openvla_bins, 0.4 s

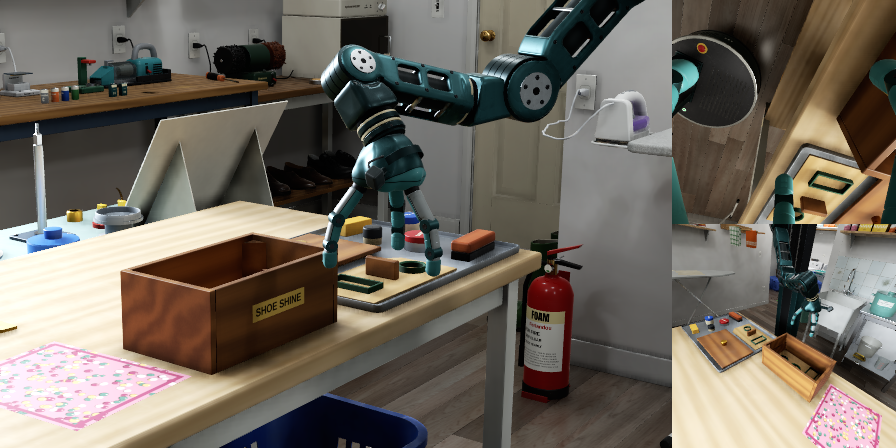R 68 40 1495, -1 97 23, -72 -17 67, 139, tips 0 -78 153, 67 39 153, -67 39 153. Base. Camera 512, 1 -97 -23

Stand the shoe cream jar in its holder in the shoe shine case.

84 107 173 121 156 146 190 128 133 128 120 124 128 136 124 128 128 128 128
